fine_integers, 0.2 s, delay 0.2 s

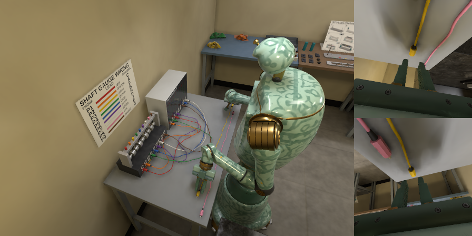R 238 -437 47, -1 -64 -76, 100 -3 1, 23. L 249 334 48, 1 64 -76, -100 2 1, 23. Base. Camera 121 799 1014, 32 -65 -68, -92 -40 -5
23812,-43689,4663,18479,17836,-6659,2271,24899,33421,4785,-17938,18375,6658,2271,0,0,0

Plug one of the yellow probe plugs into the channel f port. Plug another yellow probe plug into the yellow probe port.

23823,-43785,4246,18477,17840,-6655,2271,25169,33246,4343,-17979,18344,6675,2271,-14,1,0
